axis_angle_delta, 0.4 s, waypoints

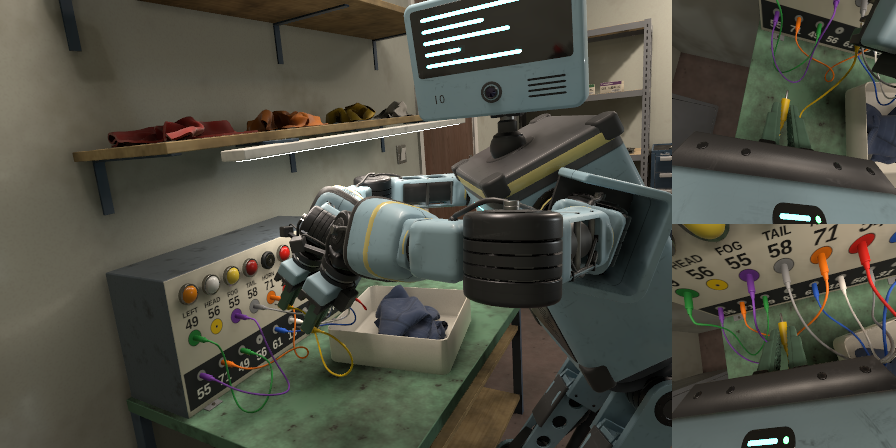R 596 28 192, 50 -28 -82, -50 -87 0, 11. L 518 203 213, 49 -29 -82, -51 -86 0, 11. Base. Camera 382 1007 560, 9 -98 -20, -99 -7 -10

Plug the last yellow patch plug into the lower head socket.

right position: 4.1 -2.5 -8.1; rotation: 0.48 -0.60 0.64 0.4; gripper: 0.0
left position: 5.7 -1.3 -2.5; rotation: -0.19 -0.24 0.95 0.5; gripper: 0.0
base: 0.0 0.0 0.0
